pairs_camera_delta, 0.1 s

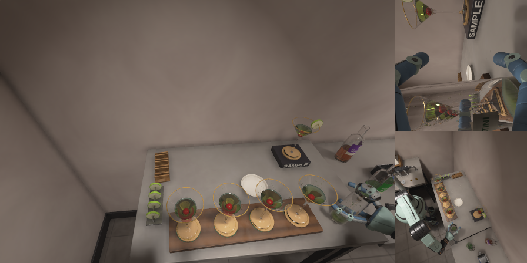R 565 258 696, -56 -43 71, -34 90 28, 104, tips 0 -60 147, 52 30 146, -53 30 146. Base. Camera 751, 0 -75 -66

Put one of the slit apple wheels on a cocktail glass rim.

position x=+16 y=+13 z=-22 rotation rx=+0.0 ry=-0.1 rz=+0.0 thumb thumb_x=+0 thumb_y=+0 thumb_z=+0 index index_x=+1 index_y=+0 index_z=+0 middle middle_x=+0 middle_y=+0 middle_z=+0 | base forward=+0 left=+0 turn_left=+0.0
